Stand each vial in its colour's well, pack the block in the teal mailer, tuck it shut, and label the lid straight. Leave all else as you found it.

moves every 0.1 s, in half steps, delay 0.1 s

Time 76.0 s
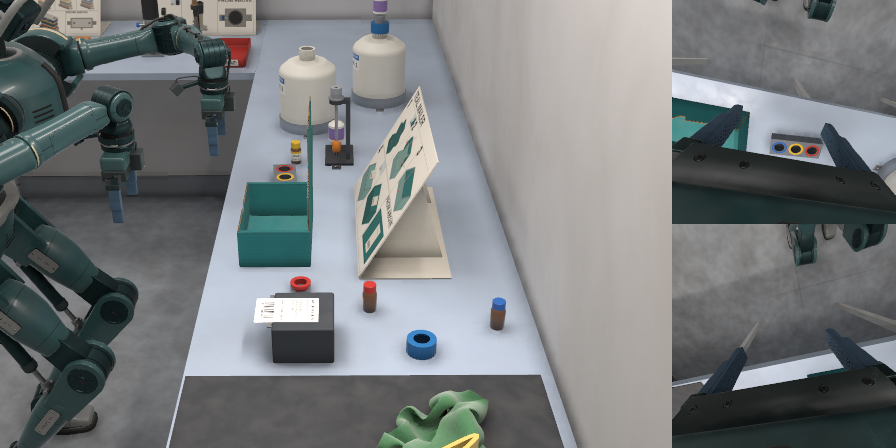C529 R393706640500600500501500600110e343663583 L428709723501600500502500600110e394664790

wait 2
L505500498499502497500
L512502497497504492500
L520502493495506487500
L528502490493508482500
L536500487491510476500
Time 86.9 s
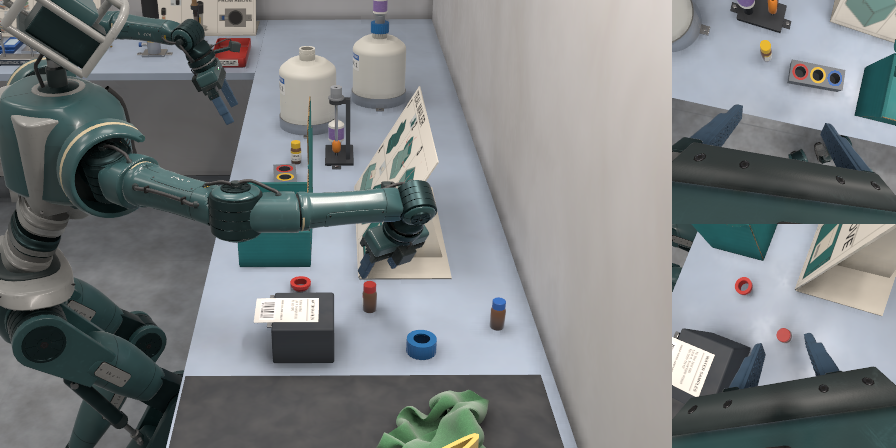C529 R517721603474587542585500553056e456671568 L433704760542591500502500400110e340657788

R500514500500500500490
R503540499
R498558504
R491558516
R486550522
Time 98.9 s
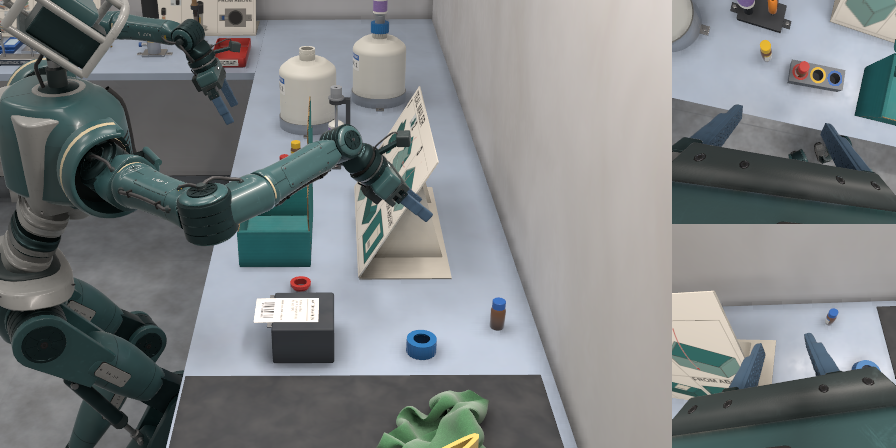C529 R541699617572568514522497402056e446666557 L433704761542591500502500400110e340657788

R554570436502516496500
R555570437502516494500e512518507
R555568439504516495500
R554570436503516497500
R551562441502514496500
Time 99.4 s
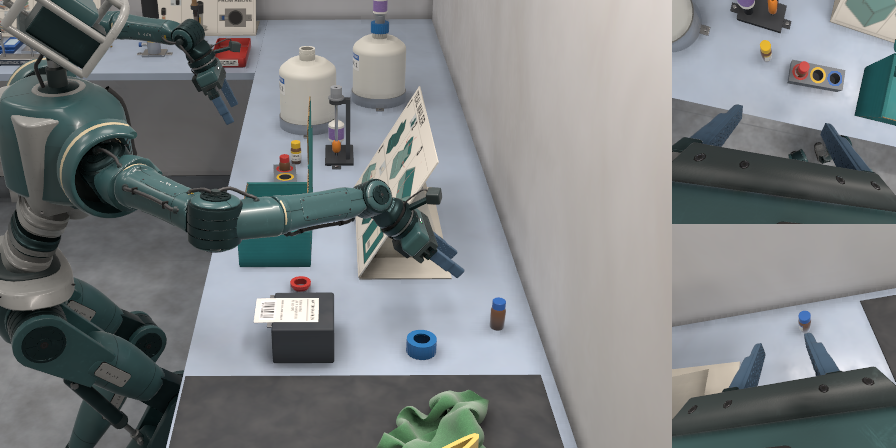C529 R554716602575566506508499400056e449670559 L433704760542591500502500400110e340657788

R533540464
R511512489501504498500
hold
hold
hold
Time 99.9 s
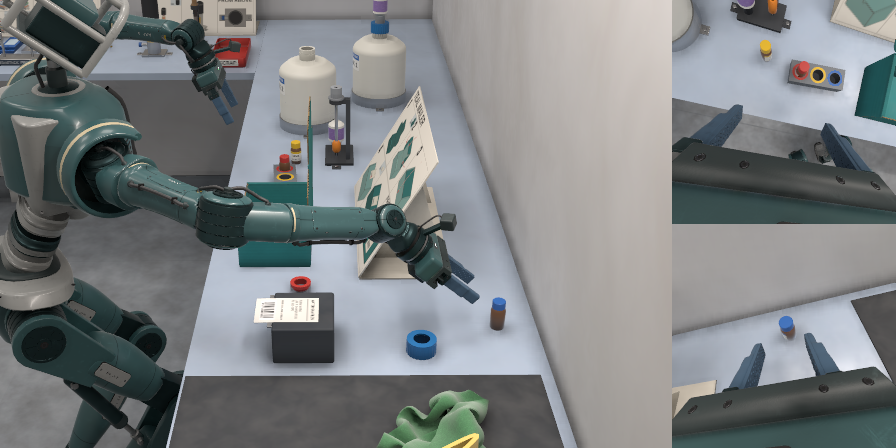C529 R561725594577564501502500400056e452671562 L433704760542591500502500400110e340657788

hold
R534522491500500500490
R564546482
R566552487
R552540496
R530522500
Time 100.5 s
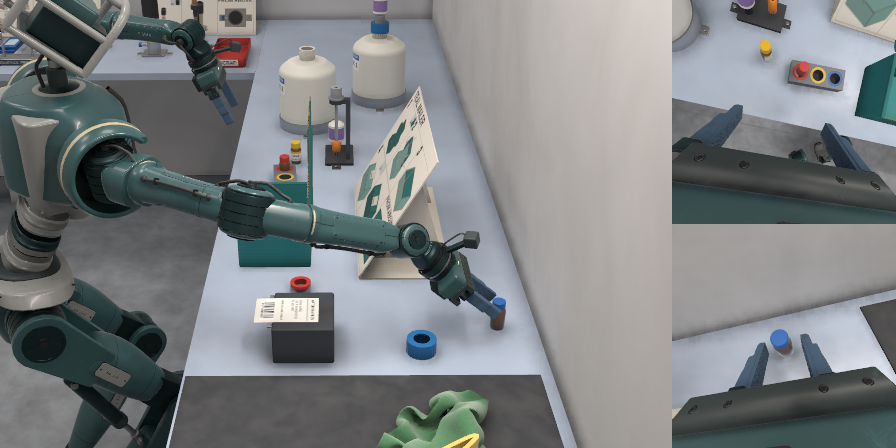C529 R571733591576564501502500400046e460673572 L434704760542591500502500400110e340657788

hold
hold
R499500502500498500471
hold
R500500500
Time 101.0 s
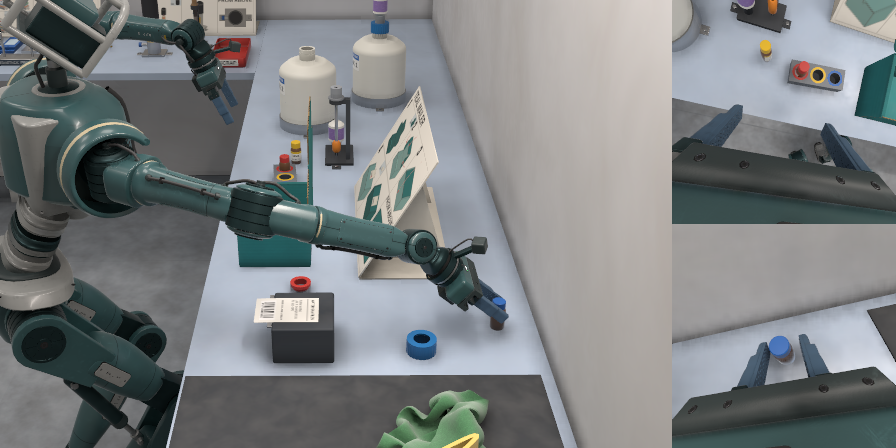C529 R575736592577564502502500400042e463675577 L433704760542591500502500400110e340657788

hold
hold
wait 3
R495456496 L481500533
R487416490 L461500566
R466402479 L450500581
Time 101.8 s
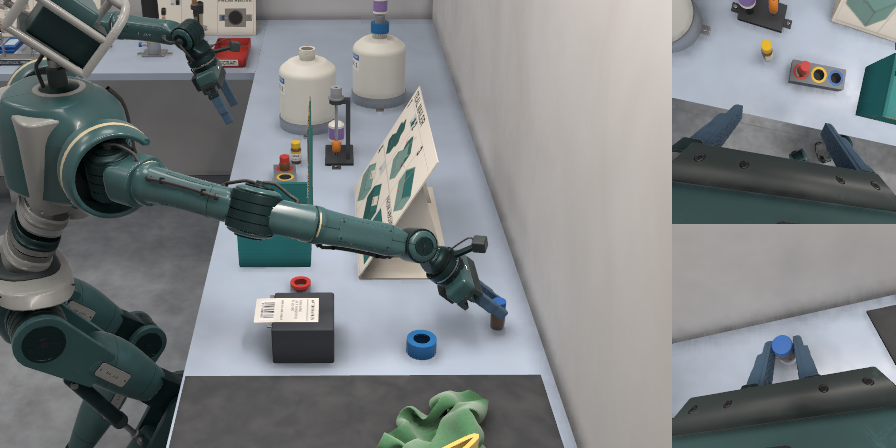C529 R575733591577564502502500400026e462674575 L432704763542591501501500400110e338658789

R450416465 L457500575
R443426456 L474500545
R438426456500498500500
R438426456
R438426456
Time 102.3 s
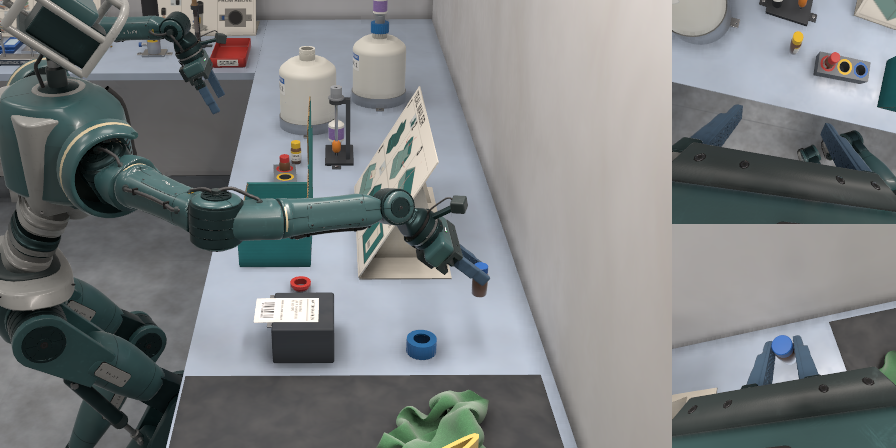C529 R564711583577564502502500400026e447671558 L423704778542591500501499400110e326663789

R437426460499498502500
R432426466
R428430480500498500500
R421434497
R417444521
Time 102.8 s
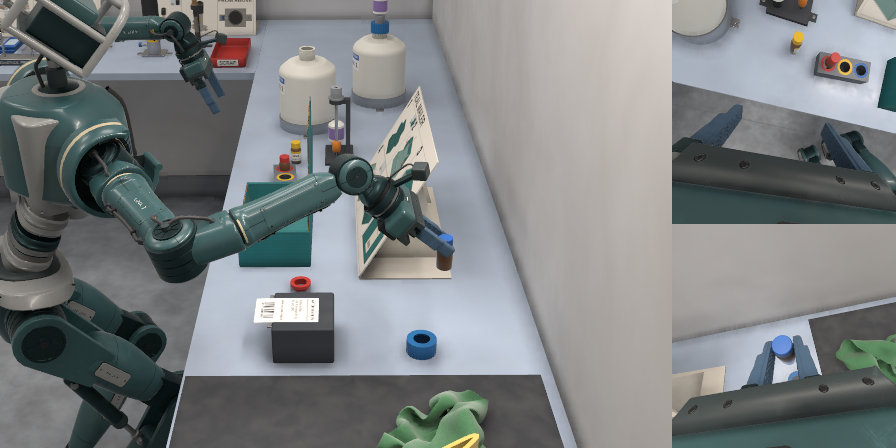C529 R546690572577564502503500400026e433678547 L423704778542591500501500400110e326663789

R417456541499498502500
R420470559e483516493
R425482573e494512498 Le500498500
R430490583e500504500
R433496585e507494503
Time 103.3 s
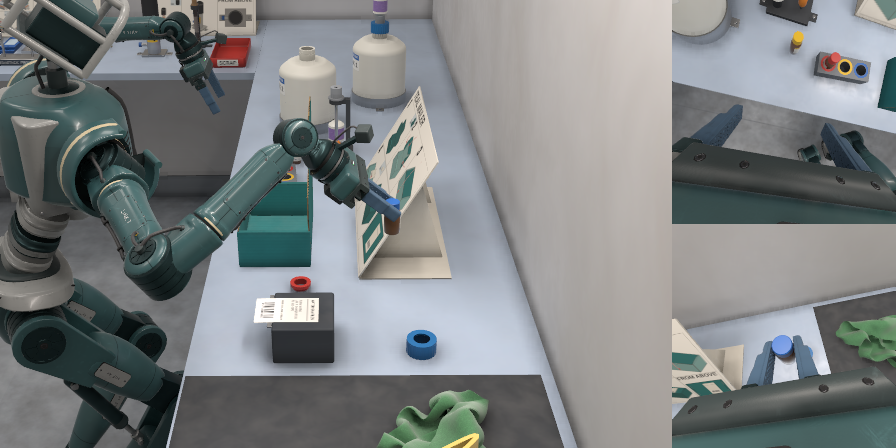C529 R522677584577564503504500400026e427683544 L423704778542591500502500400110e326663789

R434498587
R435498590499498502500
R435498590
R435500590
R436500588
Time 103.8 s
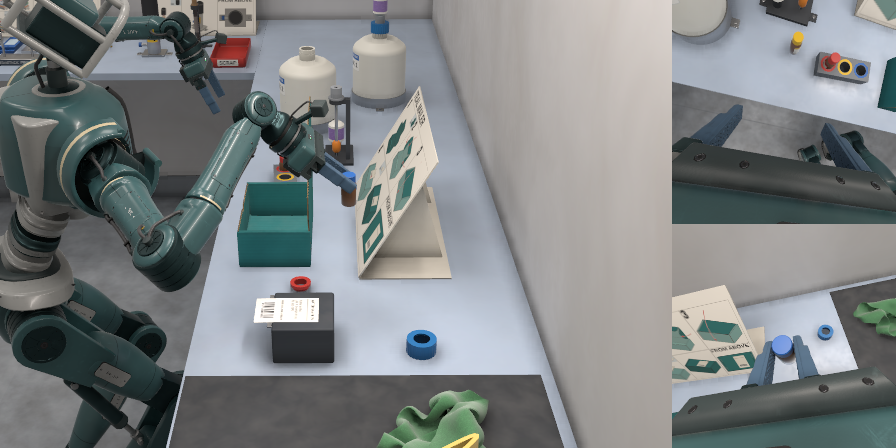C529 R505676605577564503505500400026e432679546 L423704778542591500502500400110e326663789

R436498588
R436500588499498502500
R441504588e554430551
R446508590500498500500e557426566
R452512592e559426582
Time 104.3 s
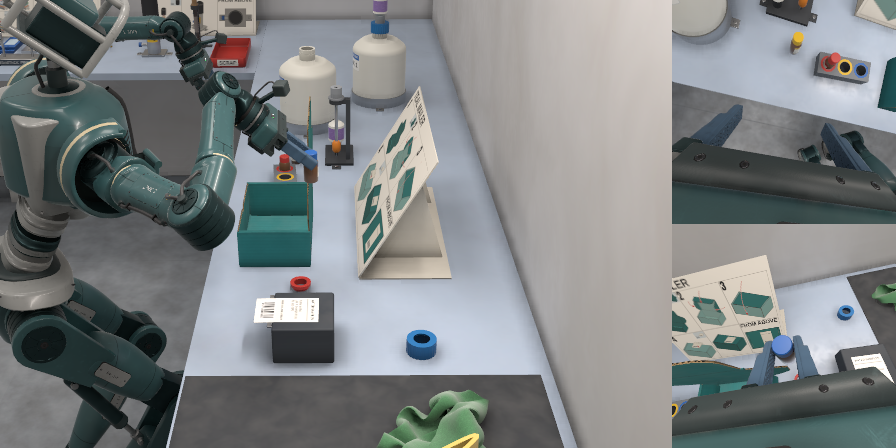C529 R486676631576564504506500400026e445664557 L423704778542591500502500400110e326663789

R458522597e560432598
R465526596e552440607
R472532597500498500500e544448615
R480536598e531448616
R486540598e524460617
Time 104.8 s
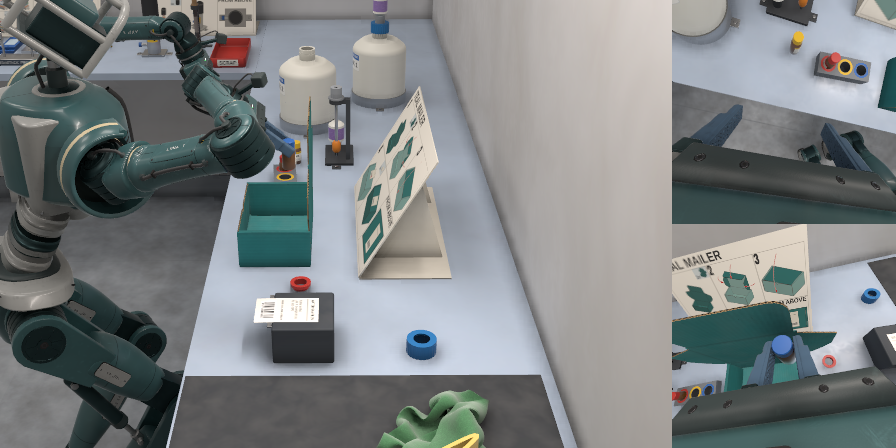C529 R475682657577564505507499400026e460646584 L423704778542591500502500400110e326663789

R490544594e519482613
R495550593e518500610
R497550594e515514608
R498550597500498500500e507518605
R498550595e498520601
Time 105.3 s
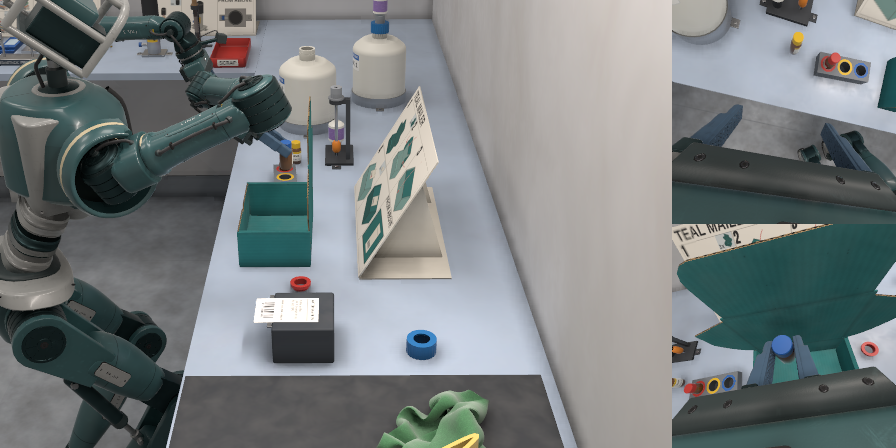C529 R472695684576564505507499400026e465642616 L423704778542591500502500400110e326662789

R498550595
R498548595503496499500
R498550597
R498550595500498500500
R497552592
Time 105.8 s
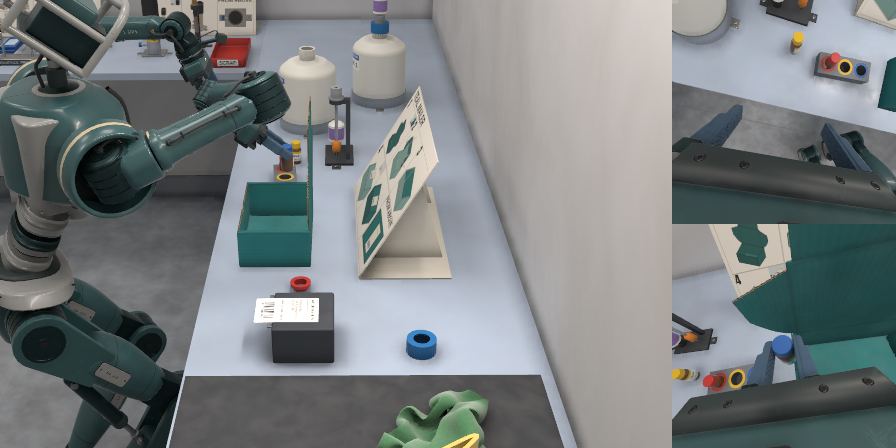C529 R470709710576564506509500400026e463650643 L423704778542591500502500400110e326663789

R498554586
R500560567
R503560545
R503538523
R502512505500498500500
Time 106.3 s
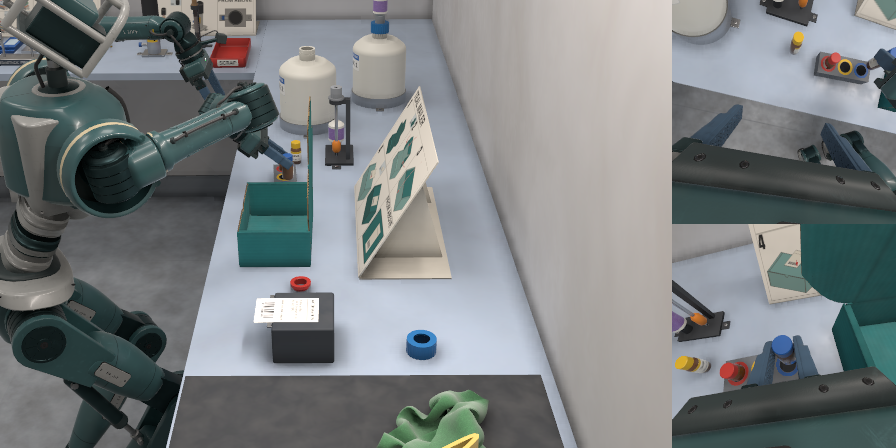C529 R469725730576564506509500400026e456663661 L423704778542591500502500400110e326663789

hold
hold
R502500501
hold
R498502499
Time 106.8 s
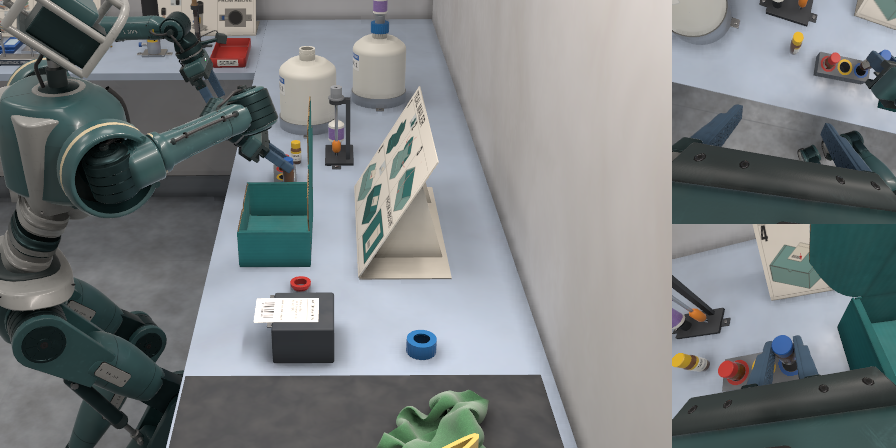C529 R469727731576564507510500400026e455664662 L423704778542591500502500400110e326663789

R494504498
R493506497
R493506497
R494508499
R496510500
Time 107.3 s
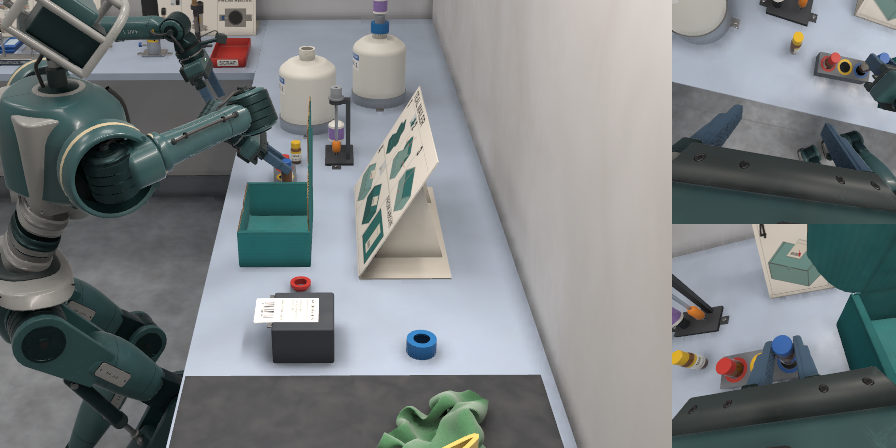C529 R468728730576564507510500400026e455664662 L423704778542591500502500400110e326663789

R498512499
R501512498
R500510500
R500510500
R500512500
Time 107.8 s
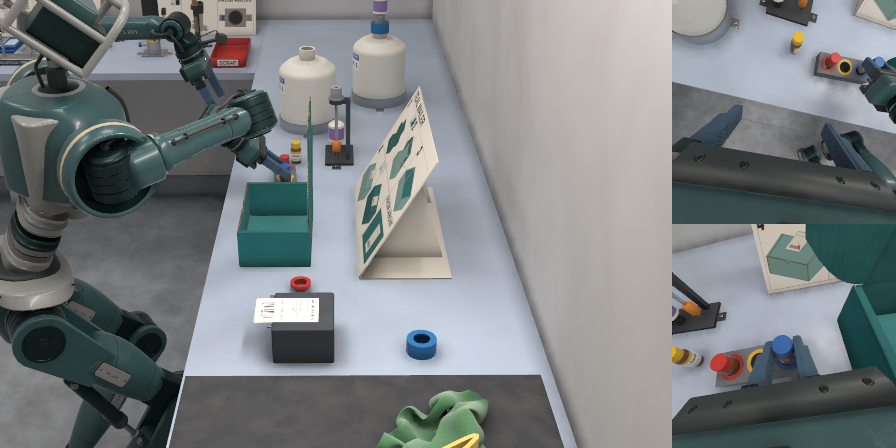C529 R467731730576564507510500400026e455666663 L423704778542591500502500400110e326663789

R500512500e496498505
R500512500e496498505
R500510500e499504502
R500512500
R500510500500500500516
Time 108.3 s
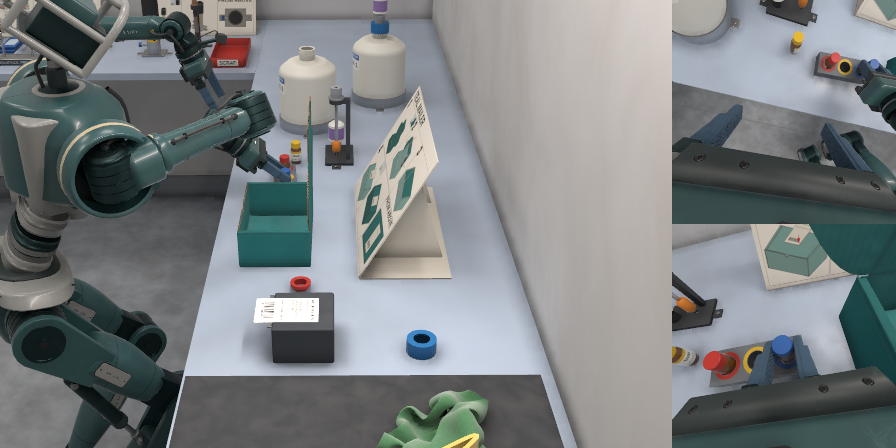C529 R467734730576564507510500400026e455667664 L423704778542591500502500400110e326663789

hold
hold
R500500500
hold
hold
R501458494 L541516505499522497460
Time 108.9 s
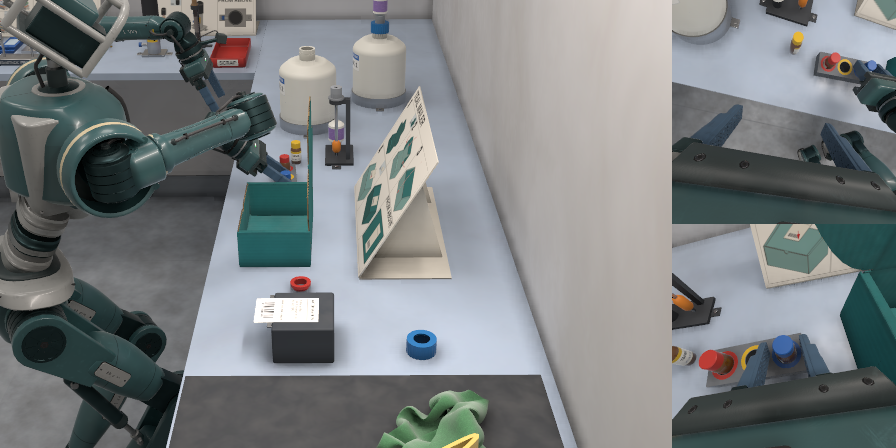C529 R467735730576564507510500400042e454668664 L423704778542591500502500400110e326662789

R500416485 L583532509498544495460
R504412460 L597540511498550495460
R503426436 L596538510499550493460
R505434422 L597538511499552491467
R505438417 L597538511499552493500e608520481
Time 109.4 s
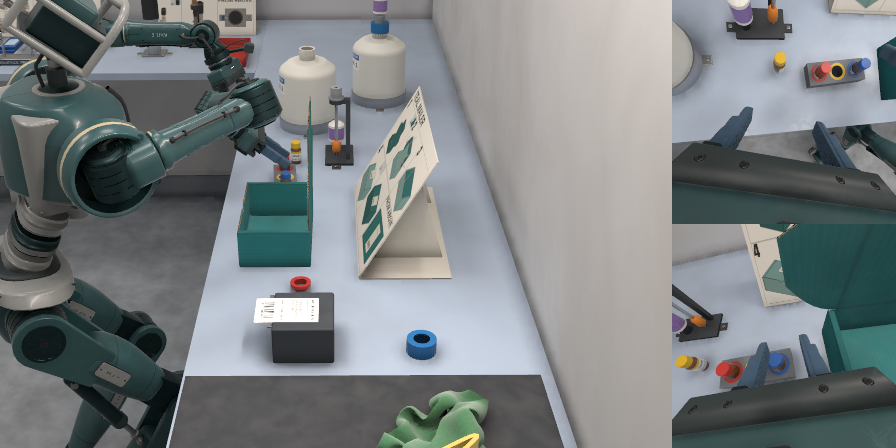C529 R468718722576564507510500400042e459657655 L442712780542589484467498406080e343664790

R504444424 L589536512499548493500
R505446428 L582532511499546493500
R505446428 L559524505500532496500
R506442420e506462415 L528512501
R503440416e502464409 L504500500501502498500
